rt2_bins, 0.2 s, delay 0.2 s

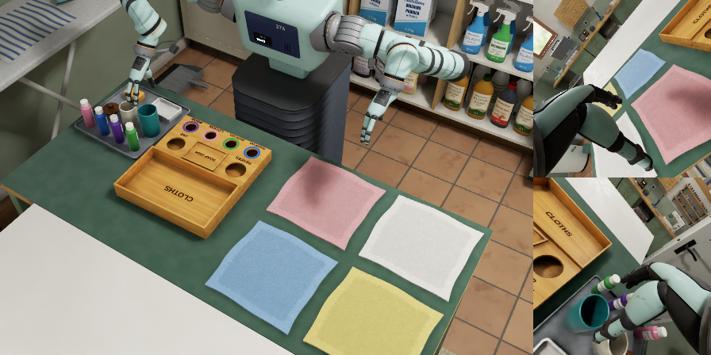R 475 -235 161, 0 1 -100, 100 1 0, 78, tips 13 -6 104, 18 85 106, 3 84 105. L 342 443 236, 0 0 -100, -100 0 0, 81, tips 13 10 103, 18 -89 104, 3 -89 105. Base. Camera 1466 830 1333, -56 -36 -74, -52 85 -2

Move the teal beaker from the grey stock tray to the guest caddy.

0 128 129 128 128 128 128 8 128 128 128 128 128 128 128 128 128 128 128 128 128 128 128 0 128 128 128 128 128 128 128 128 128 128 128 128
